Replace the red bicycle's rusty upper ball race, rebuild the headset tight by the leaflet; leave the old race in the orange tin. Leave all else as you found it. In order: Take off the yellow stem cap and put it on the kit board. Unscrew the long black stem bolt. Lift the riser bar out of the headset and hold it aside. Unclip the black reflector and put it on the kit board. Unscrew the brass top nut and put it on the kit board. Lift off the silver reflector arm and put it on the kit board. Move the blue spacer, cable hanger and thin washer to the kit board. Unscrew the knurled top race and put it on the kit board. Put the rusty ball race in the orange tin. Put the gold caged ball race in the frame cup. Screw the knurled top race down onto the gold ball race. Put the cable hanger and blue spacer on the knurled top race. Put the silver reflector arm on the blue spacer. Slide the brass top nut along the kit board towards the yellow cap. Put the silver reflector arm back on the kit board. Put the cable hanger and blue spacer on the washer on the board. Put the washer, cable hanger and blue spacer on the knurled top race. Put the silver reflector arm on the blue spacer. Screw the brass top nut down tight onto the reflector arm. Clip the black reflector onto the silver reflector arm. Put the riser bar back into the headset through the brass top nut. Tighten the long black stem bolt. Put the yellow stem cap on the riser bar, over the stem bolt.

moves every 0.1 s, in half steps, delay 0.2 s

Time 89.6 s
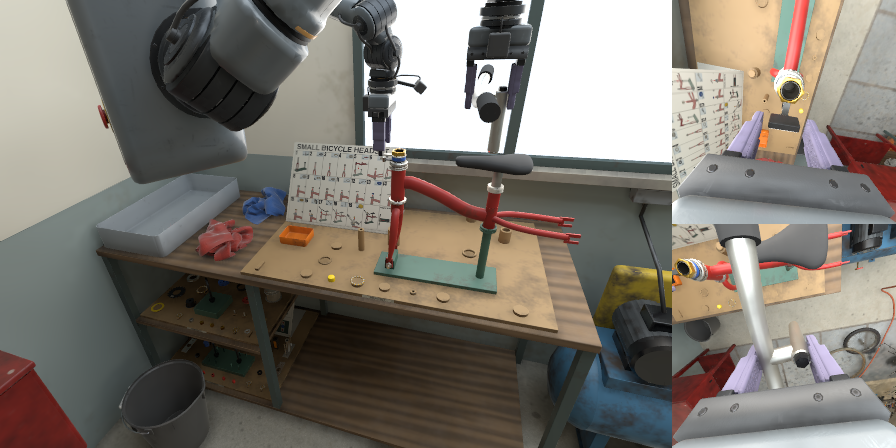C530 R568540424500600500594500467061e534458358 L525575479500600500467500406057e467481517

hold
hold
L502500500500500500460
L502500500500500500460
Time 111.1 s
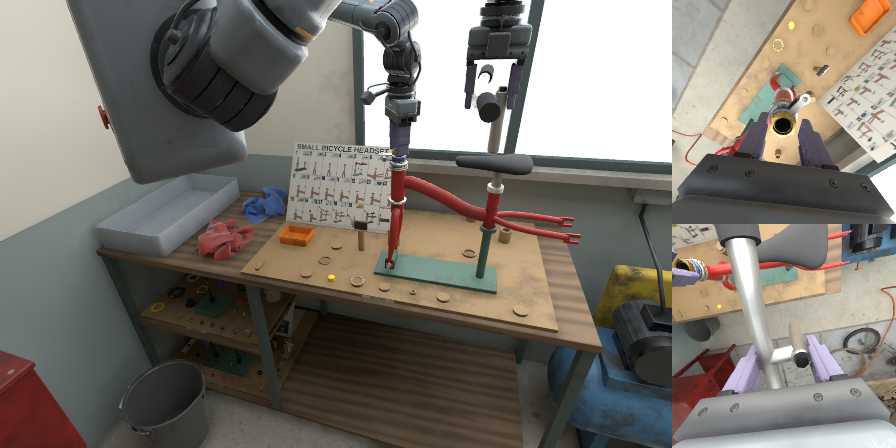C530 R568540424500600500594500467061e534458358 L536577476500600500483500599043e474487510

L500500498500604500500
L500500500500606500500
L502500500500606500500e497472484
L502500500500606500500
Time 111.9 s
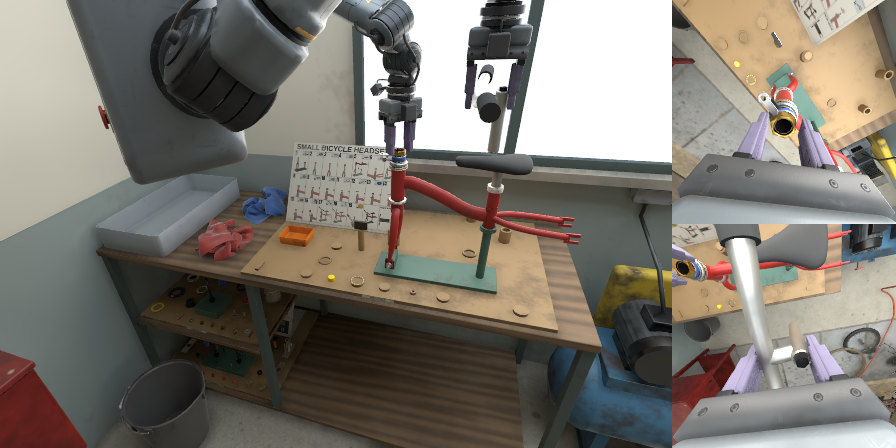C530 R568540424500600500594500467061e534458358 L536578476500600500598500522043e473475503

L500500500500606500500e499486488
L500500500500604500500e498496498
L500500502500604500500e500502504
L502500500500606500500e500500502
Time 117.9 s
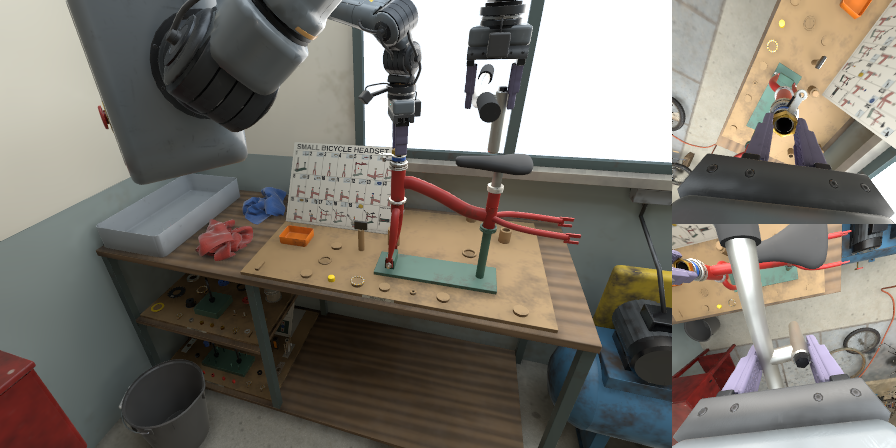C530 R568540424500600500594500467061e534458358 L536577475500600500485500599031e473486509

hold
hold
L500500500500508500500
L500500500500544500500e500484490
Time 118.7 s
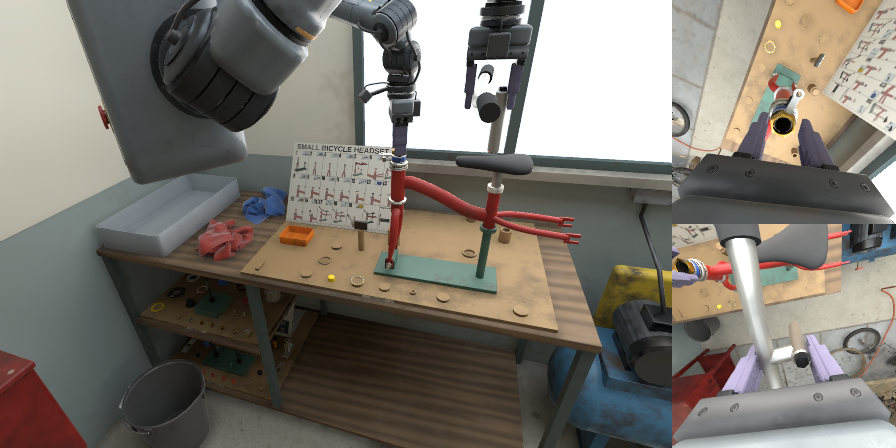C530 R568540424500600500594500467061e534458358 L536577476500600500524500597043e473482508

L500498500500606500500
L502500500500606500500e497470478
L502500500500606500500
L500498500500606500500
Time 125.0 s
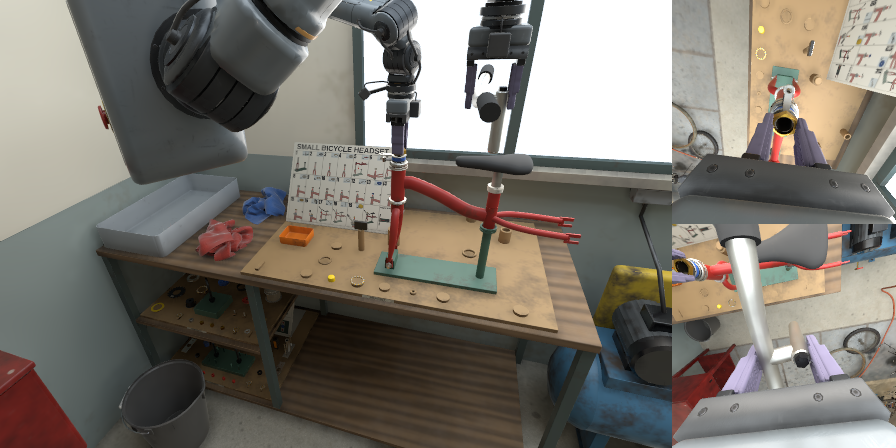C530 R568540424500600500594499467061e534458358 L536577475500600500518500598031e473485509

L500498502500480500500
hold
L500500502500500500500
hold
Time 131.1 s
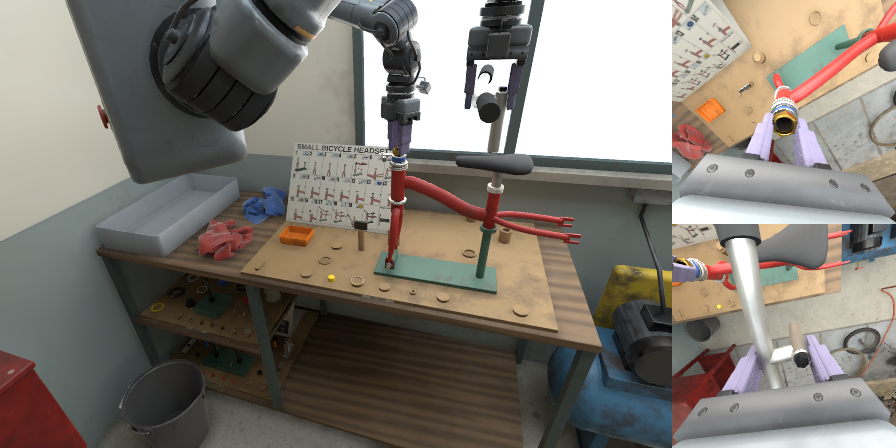C530 R568541424500600500594500467061e534458358 L535577475500600500564500423031e473485509

L502498504502394500500e500498498
L502498504500394500500e500502502
L502498504502394500500e500500500
L502498504502392500500e500494496
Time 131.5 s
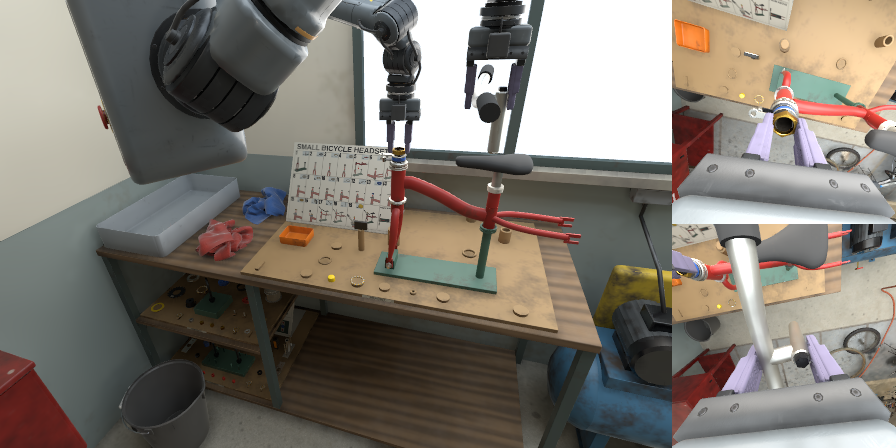C530 R568540424500600500594500467061e534458358 L536577475500600500600500493031e473486509

L500498504500392500500e500496498
L500498504500392500500e498494500
L500496504500394500500e500500500
L500496504500394502500e500496498
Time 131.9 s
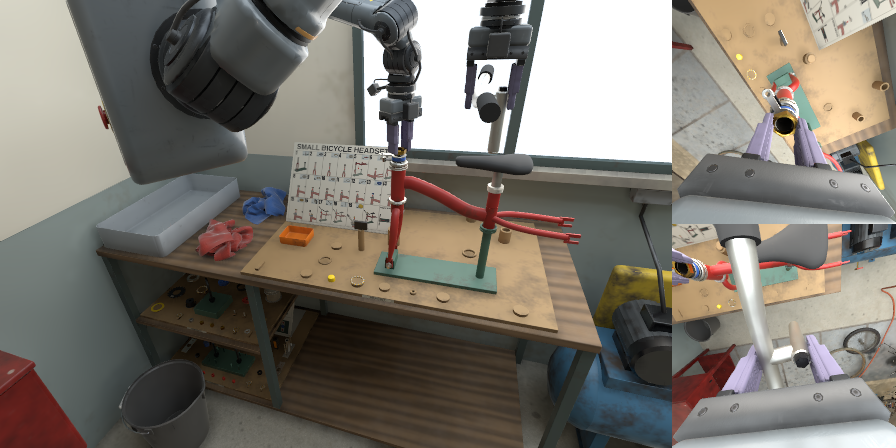C530 R568540424500600500594499467061e534458358 L536577475500600500574500568031e473485509

L500496502500400502500
L500498502502438500500
L498500502500478500500
hold
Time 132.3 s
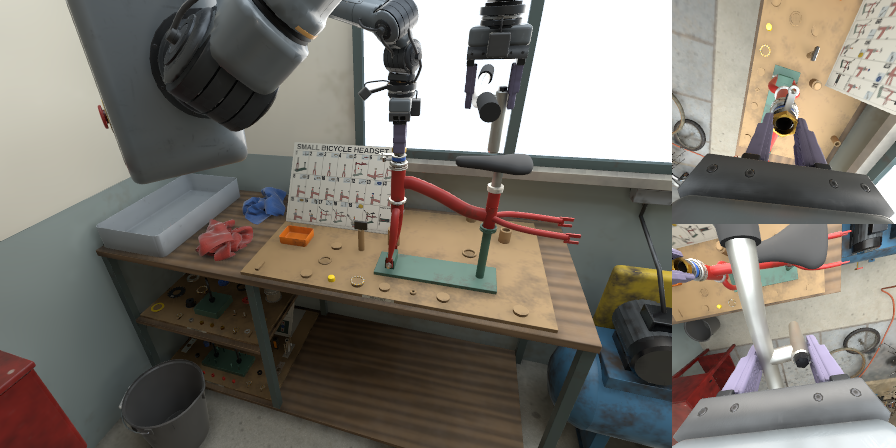C530 R568540424500600500594499467061e534458358 L536576475500600500508500600031e474486510

hold
hold
L498480500502502500500e495468488
L492460502502504500500e487450487
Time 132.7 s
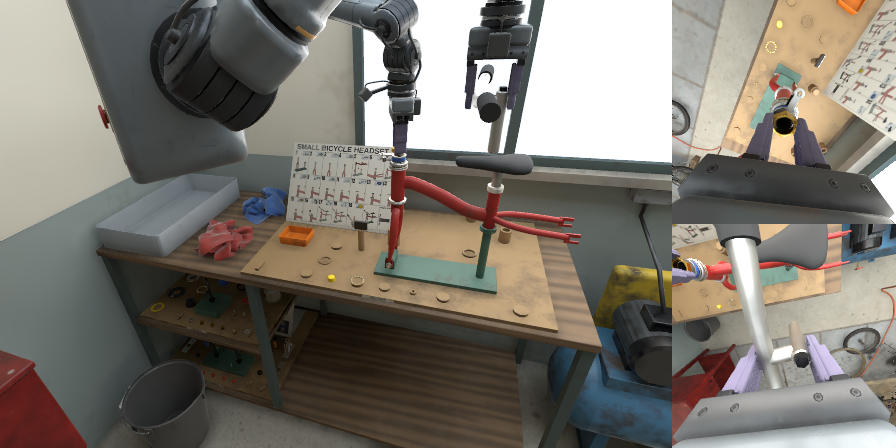C530 R568540424500600500594500467061e534458358 L536576475500600499504501600031e473486510

L466456504500508500500e471454513
L436466507500508500500
L411482510500508500500
L399496510500508502500
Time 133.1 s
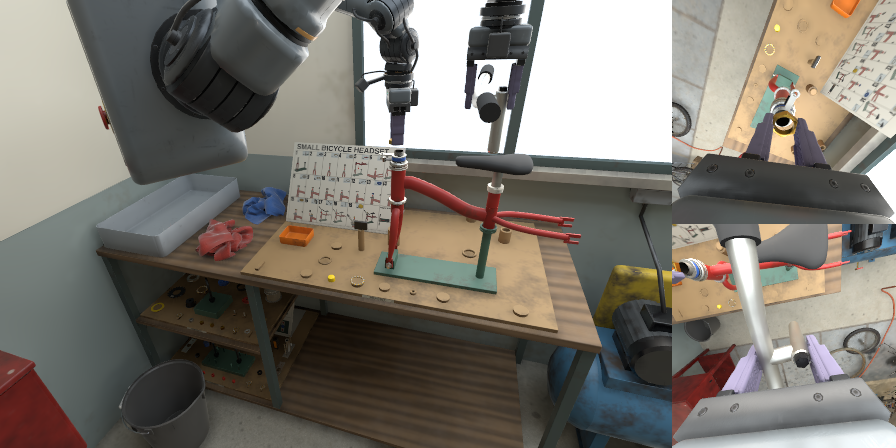C530 R568540424500600500594500467061e534458358 L530569476501600500507500600031e467477513

L395508509500508502500e443494558
L399522510500508502500e448502552
L418552508498508502500e466522543
L438578505498510502500
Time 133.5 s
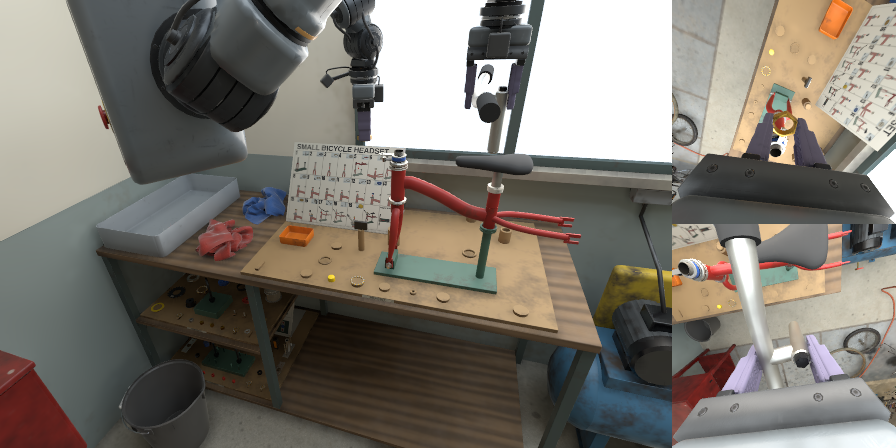C530 R568540424500600500594500467061e534458358 L509569479501600501513499599031e455476526

L464594502500510500500
L484602499500508500500
L494606498500508500500
L498606498500508500500
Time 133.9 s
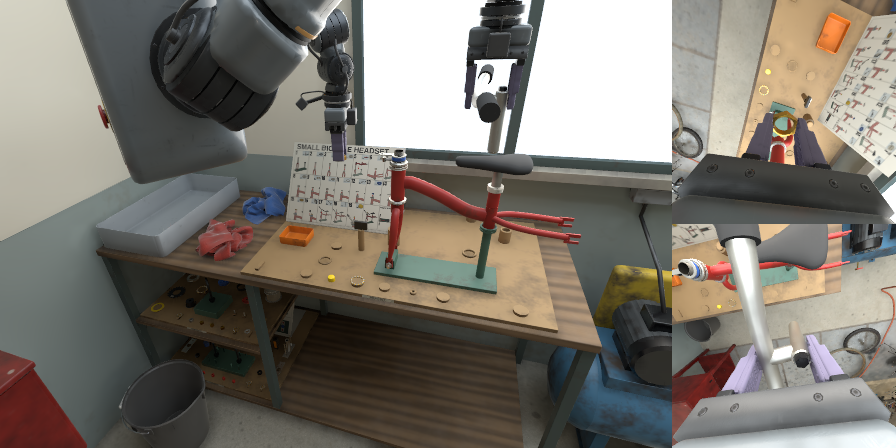C530 R568540424500600500594500467061e534458358 L497587480500600500520500598031e456487531

L498606498500506498500
L498606500500506498500
L498606498500508498500
Re498498500 L498606498500508500500e519568485
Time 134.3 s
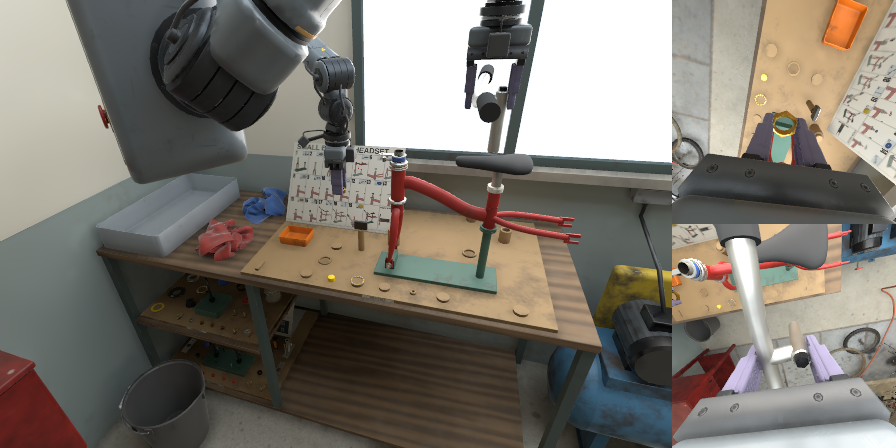C530 R568540424500600500594499467061e534458358 L496610479500600500525500597031e461504530

L498606498500506500500e513574487
L498606500500506498500
L498606500500506498500e499588486
L500604500500506500500e493590484
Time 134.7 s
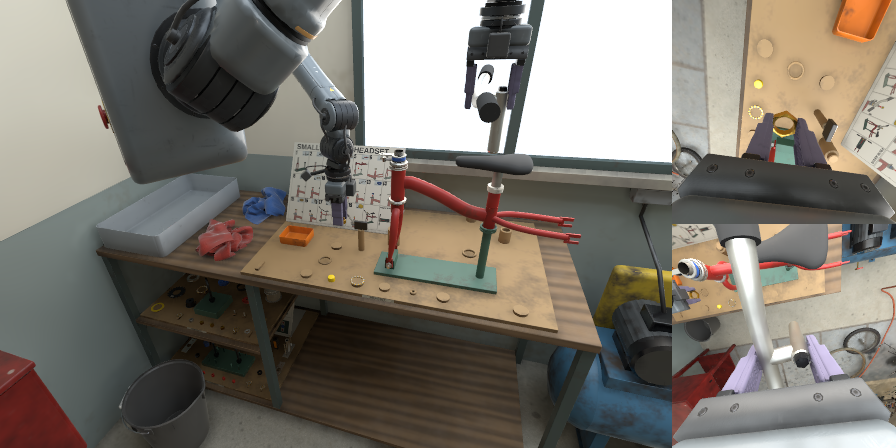C530 R568540424500600500594500467061e533458358 L496634479499600500530500595031e464521527

L500600498e493580480
L500590498e485578481
L500568500500500498500e485562485
L500546502
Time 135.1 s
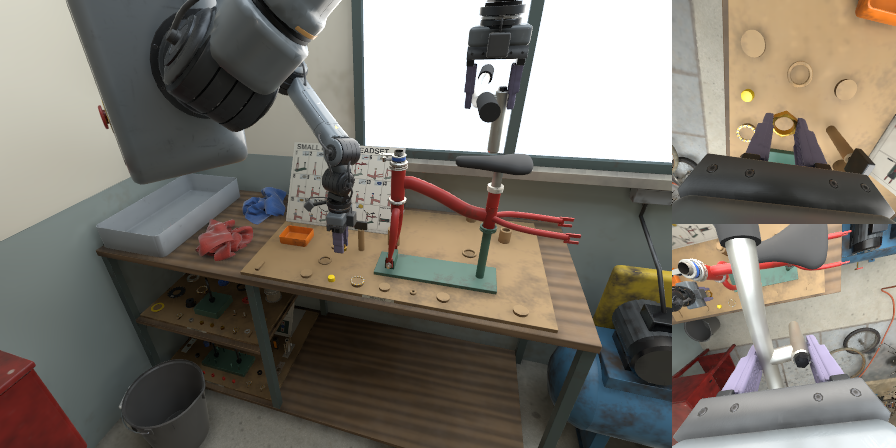C530 R568540424500600500594499467061e533458358 L495657479499600500533500594031e463539522

L504530502
L502524500500500500515
hold
hold
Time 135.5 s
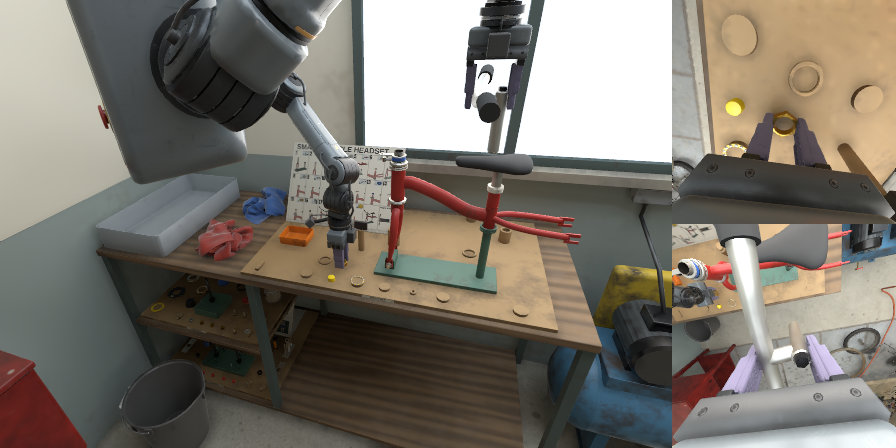C530 R568540424500600500594500467061e533458358 L495667479500600500533500594031e461546520

hold
hold
hold
hold
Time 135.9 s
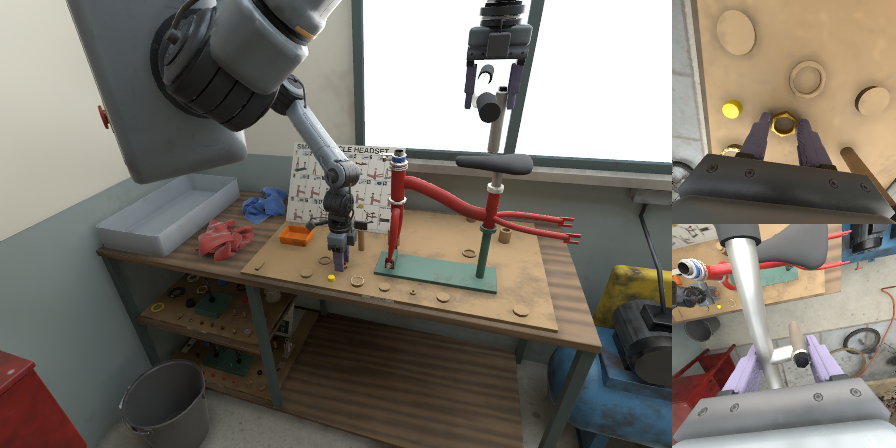C530 R568540424500600500594500467061e533458358 L495668479500600500533500594046e461546520

hold
L500478500500516500500
L500452500500532500500
L504426502500548500500e499452528
L504408502500560500500
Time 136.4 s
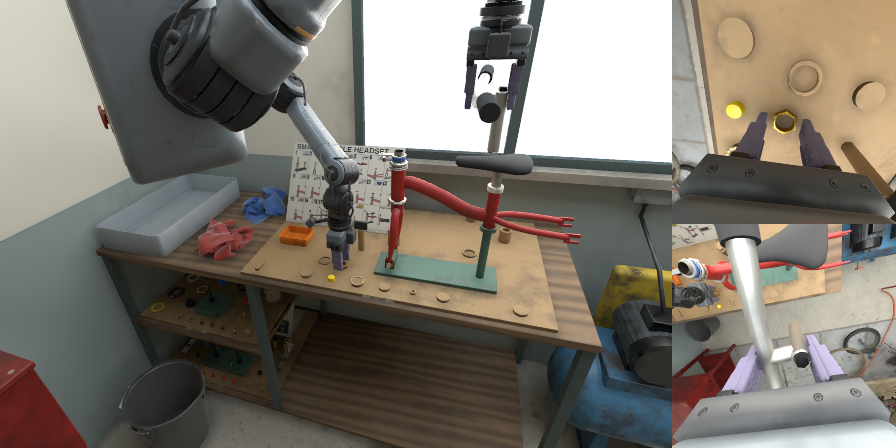C530 R568540424500600500594500467061e533458358 L495663478500600500544500590046e462542521

L504398502500566500500
L504396502500568500500
L504394500500568500500
L502394500500568502500e506410508
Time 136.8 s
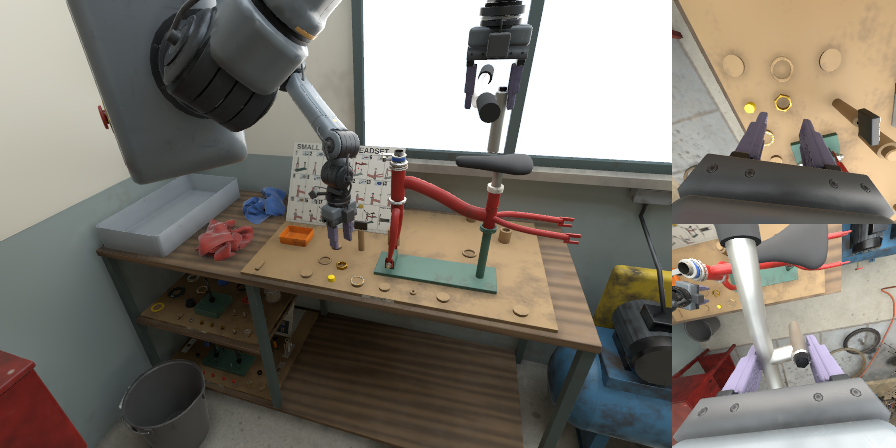C530 R568540424500600500594500467061e533458358 L496641479501600500581500559046e462526527

Re498498498 L502394502500568502500e502406506
L504396502500568500500e496408502
L504396500500568500500
L504394500500568500503
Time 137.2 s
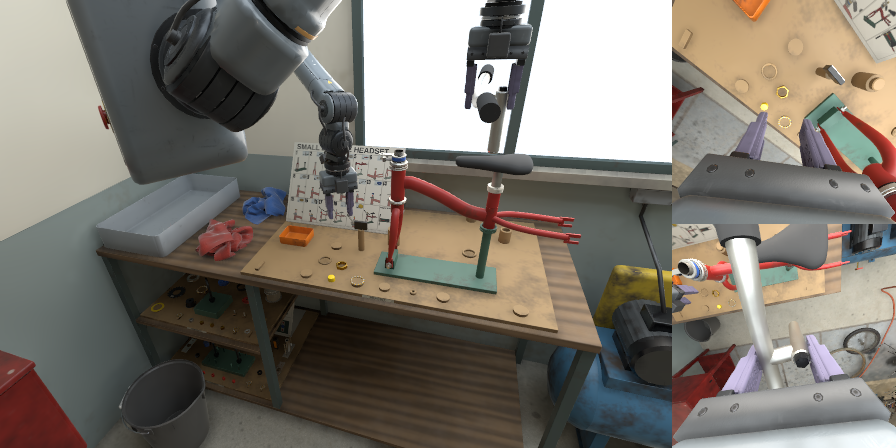C530 R568540424500600500594500467061e533458358 L496618479501600500599499510046e462506529

L504394500500568502500
L504396502500568502500
L504396500500568500500e472420493
L508396500500570500500e470420489
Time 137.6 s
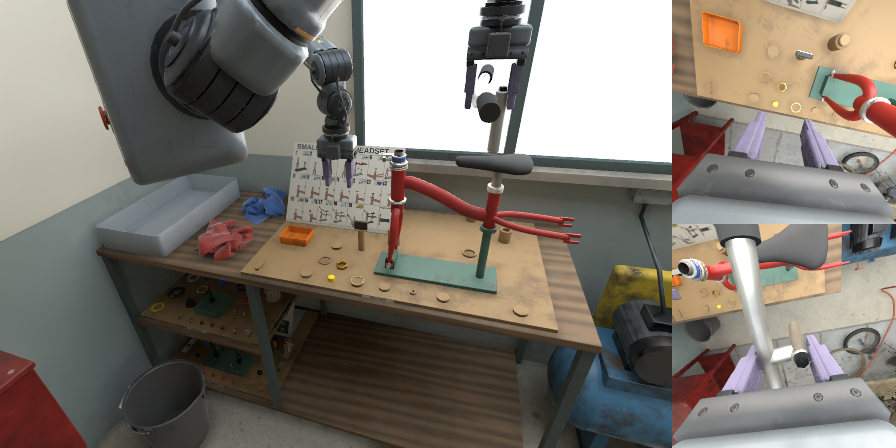C530 R568540424500600500594500467061e533458358 L497594479500600500591500459049e457488530

L524402499500578500500e479428479
L542412496500584502500e491438470
L568434493500586502500e516454455
L590460492500586500500e536472446
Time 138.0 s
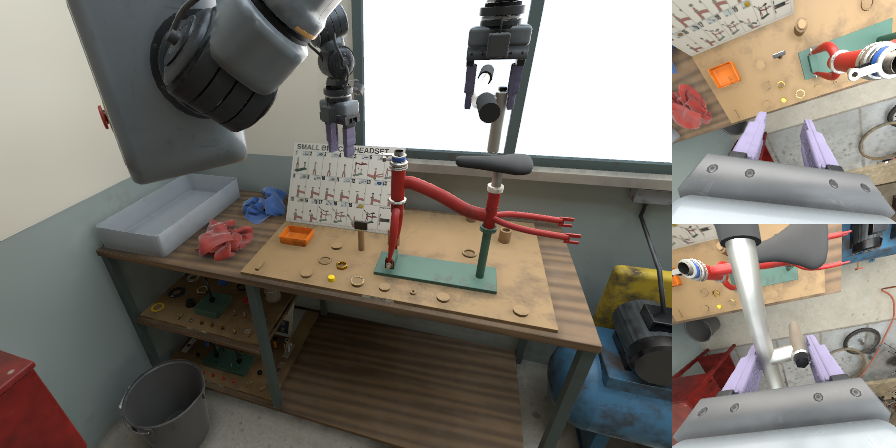C530 R568540424500600500594500467061e533458358 L502573479500600500553500415049e452472525

L603482491500580500500e551486436
L605496489500572500500
L601508488500566498500
L589516490500558498500
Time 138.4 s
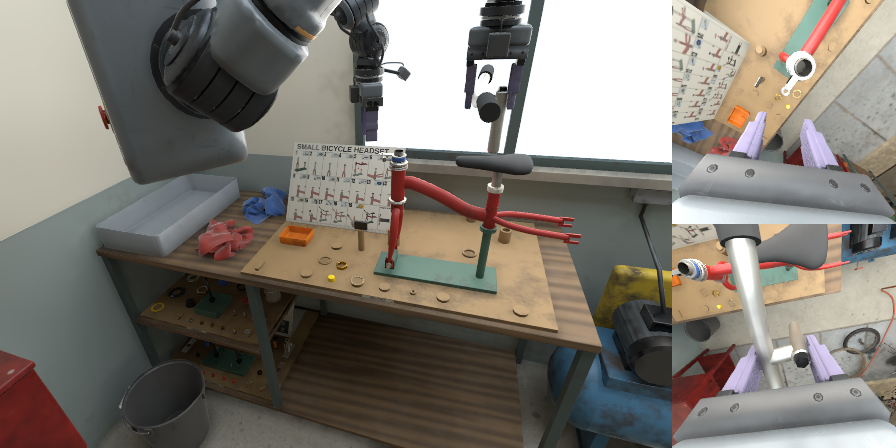C530 R568540424500600500594499467061e533458358 L523567477499600500496500400049e463468512

L556530494500536498500
L524538499500516498500
L506528502
hold
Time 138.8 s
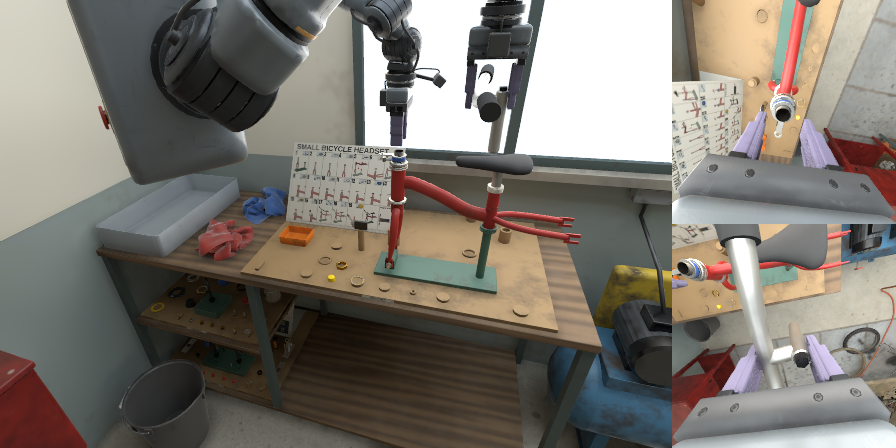C530 R568540424500600500594499467061e533458358 L535573475500600500467500406049e471473503

hold
hold
hold
hold
hold
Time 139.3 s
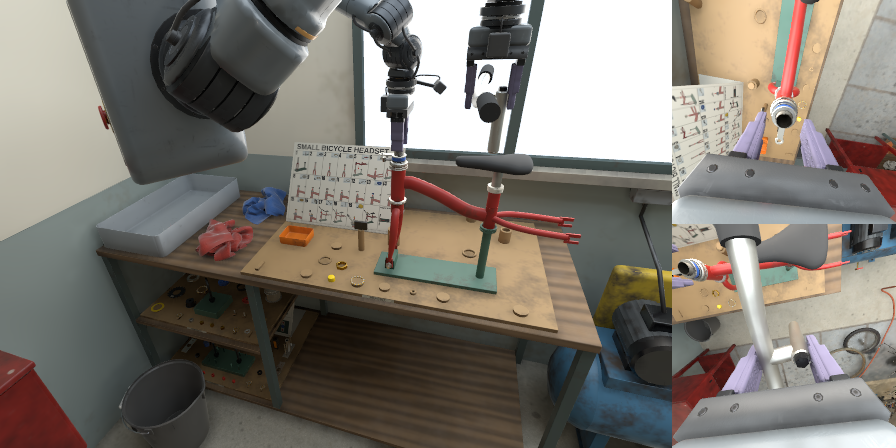C530 R568540424500600500594500467061e533458358 L536574475500600500467500406049e471473503

L500512500
L500526500
L500526500
L502518500
L502510500
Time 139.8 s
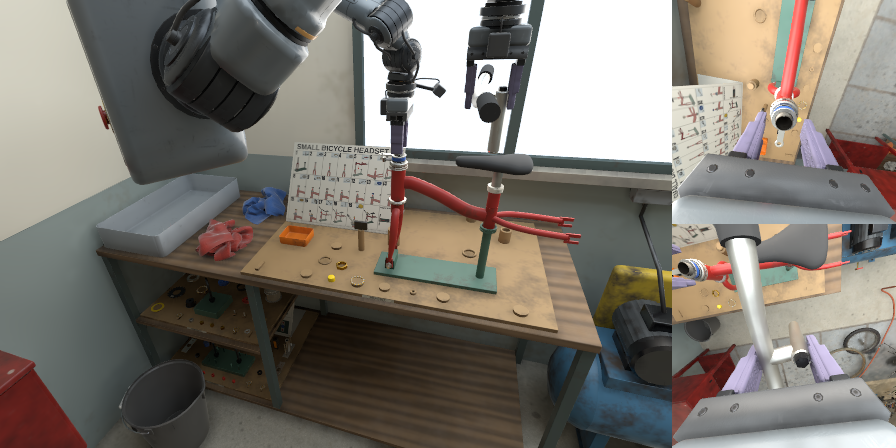C530 R568540424500600500594500467061e533458358 L536578475500600500467500406049e473476503

hold
hold
L500500500500500500460
L500500500500500500460
L500500500500500500460
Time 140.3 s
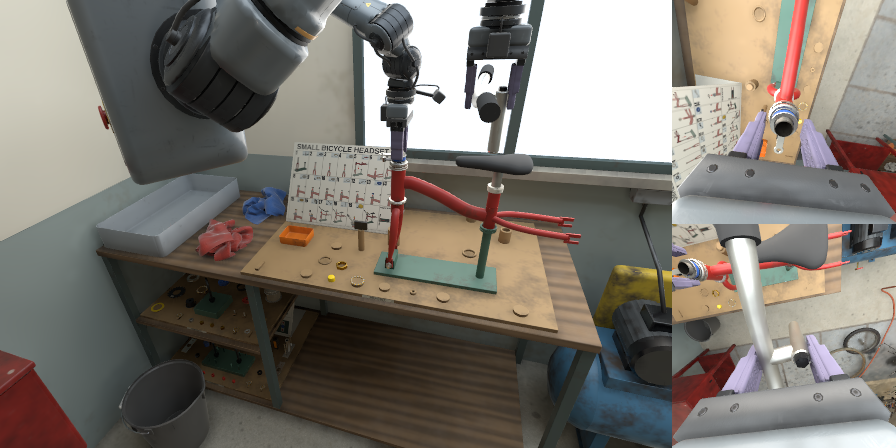C530 R568540424500600500594500467061e533458358 L536580475500600500467500406049e473477503

hold
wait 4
L502500500500500500460
L502500500500500500490
L500500500500500500490
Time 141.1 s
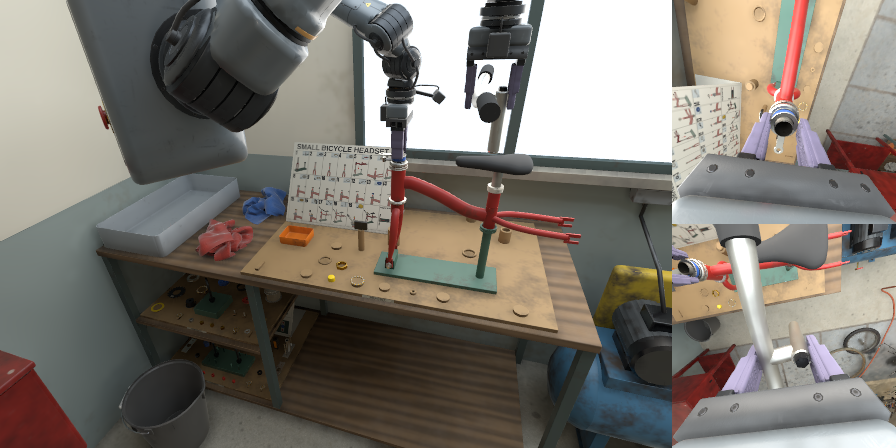C530 R568540424500600500594500467061e533458358 L536580475500600500467500406037e473477503

L500500500500500500490
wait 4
L500480500
L498462500
L494450502
L482448505
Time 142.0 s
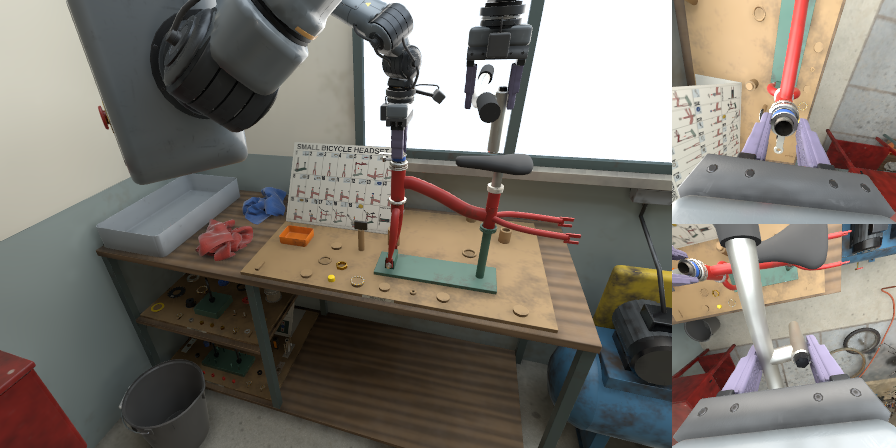C530 R568540424500600500594500467061e533458358 L536577475500600500467500406037e472474503

L451462514e459462528
L419482522
L401494526
L397498525
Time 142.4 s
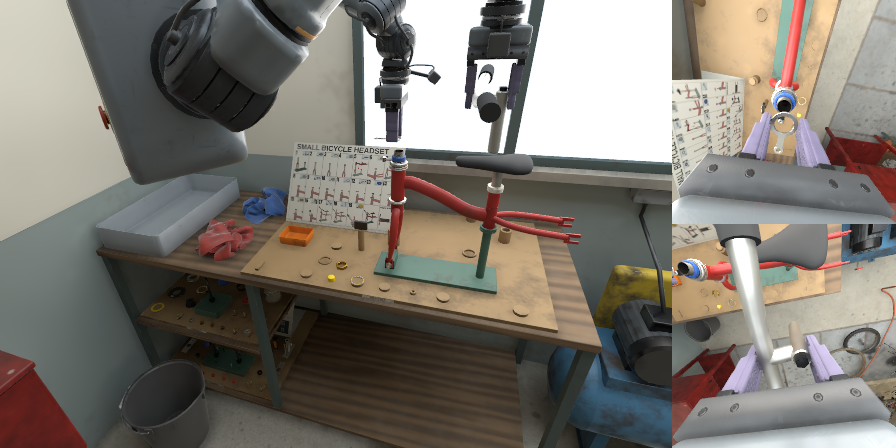C530 R568540424500600500594500467061e533458358 L528568477501600500467500406037e463467510

L397502525
L399508528
L403524526e442500545
L411544522
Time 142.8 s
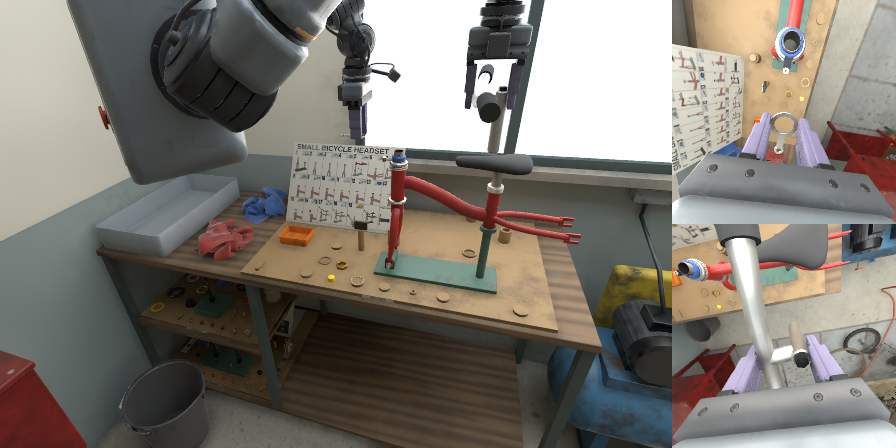C530 R568540424500600500594500467061e533458358 L505568483501600500467500406037e448464524

L427568517
L443586513e500566544
L458594508e512582541
L468598507e514598539
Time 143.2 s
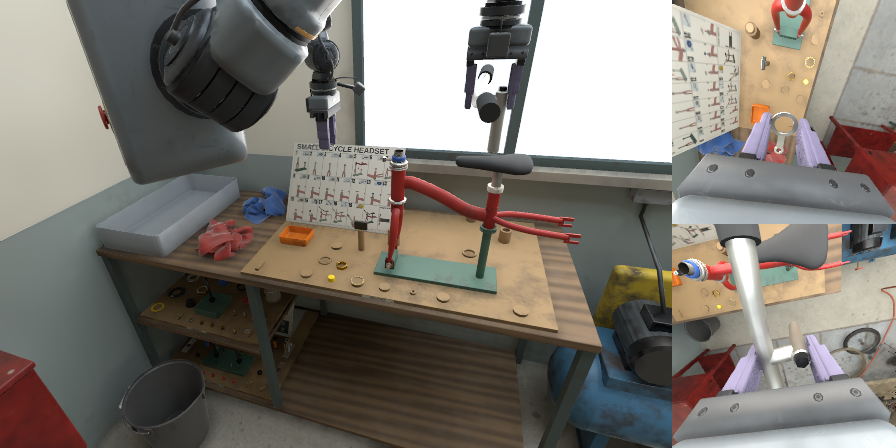C530 R568540424500600500594500467061e533458358 L487580488500600500467500406037e442472533

L470602507e508612538
L472602507e498614536
L472602505e497604524
L470602505e493590516
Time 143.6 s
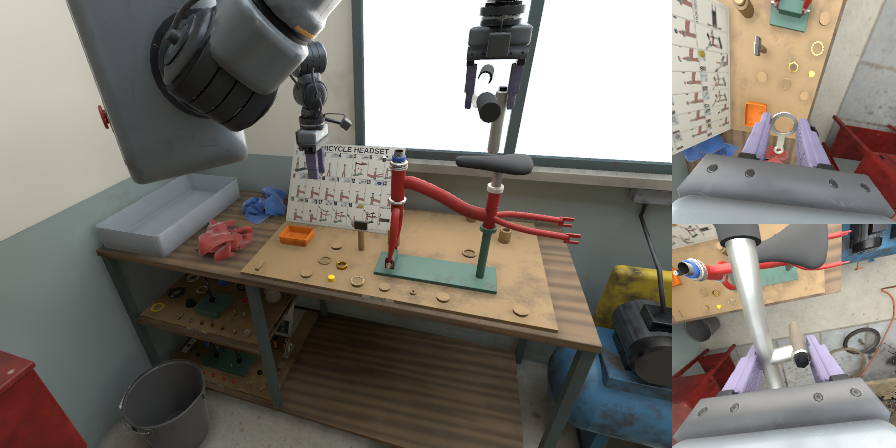C530 R568540424500600500594499467061e533458358 L479602489500600500467500406037e444495541

L470600505e485592513
L470600507e482592507
L472600507e472592507
L474602507e472586501
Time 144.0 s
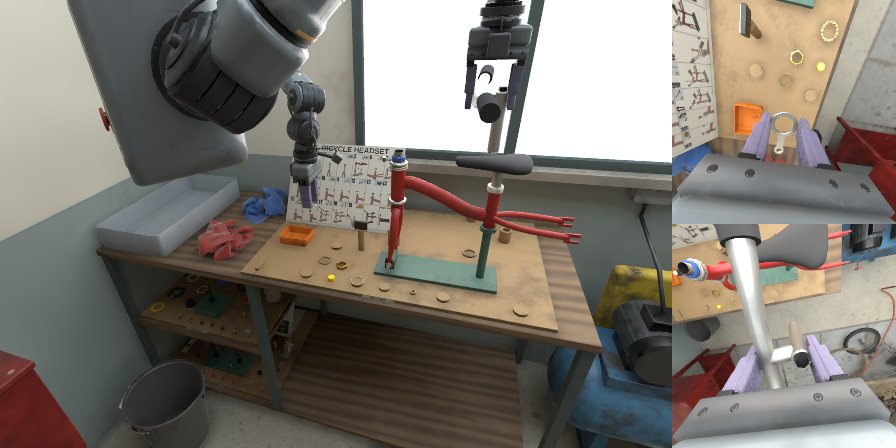C530 R568540424500600500594500467061e533458358 L473624491500600500467500406037e442516544

L476602505e474582495
L480602503e474580491
L490598502
L498588502
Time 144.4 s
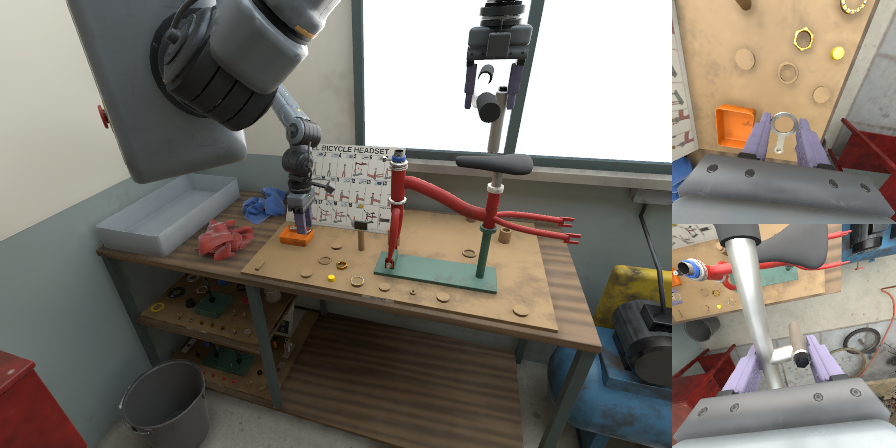C530 R568541424500600500594500467061e533458358 L467647492500600500467500406037e436535543

L502566500
L502544500
L500530500
L500524500500500500513
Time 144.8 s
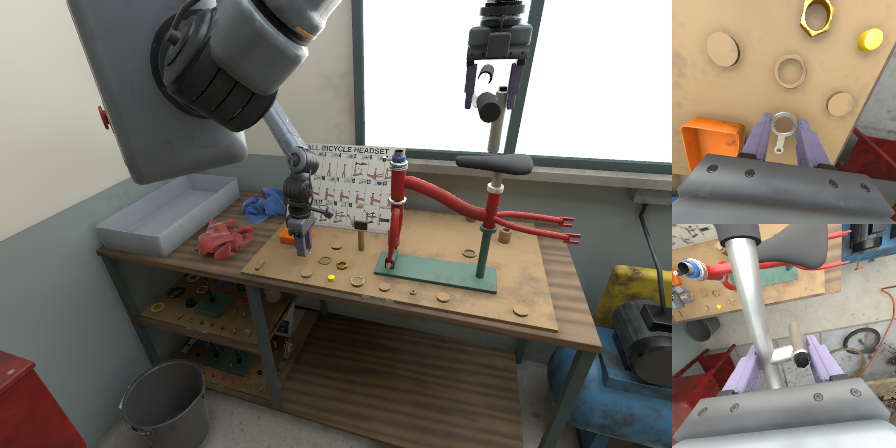C530 R568540424500600500594499467061e533458358 L466664492500600500467500406037e437544539

L502512500
hold
L500500500
hold
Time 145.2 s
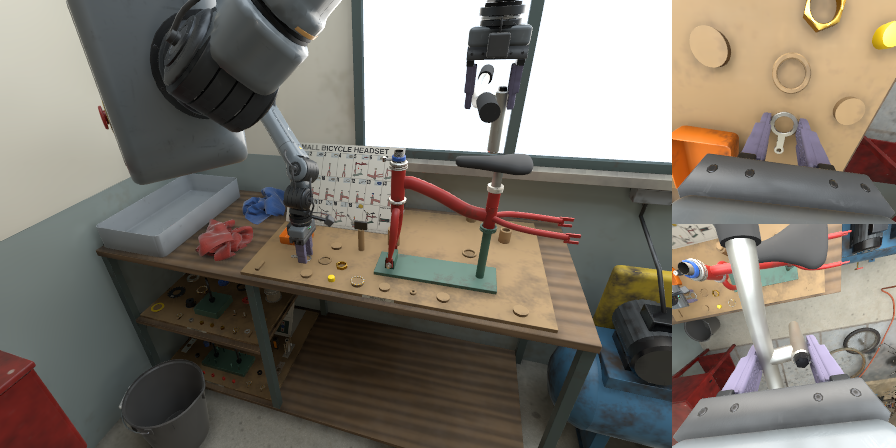C530 R568540424500600500594500467061e533458358 L466669492500600500467500406042e437546538

hold
hold
hold
L502476500
L502448500
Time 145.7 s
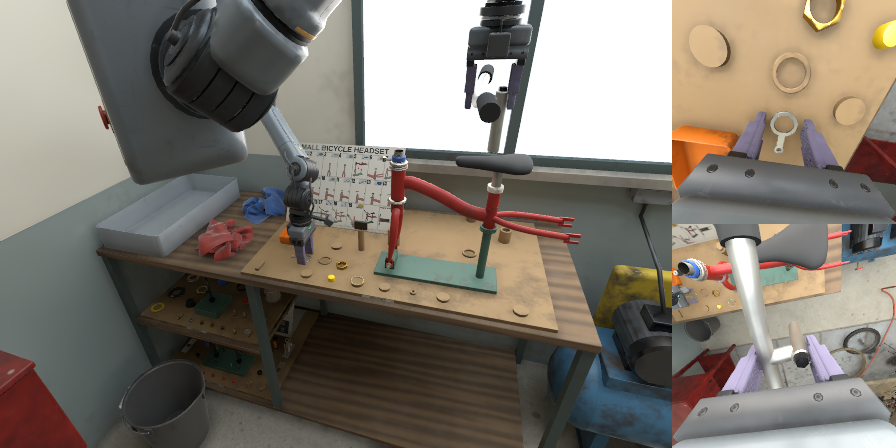C530 R568540424500600500594500467061e533458358 L466669492500600500467500406050e437546538

L510422500
L516406499
L522400497e509440516
L526398495
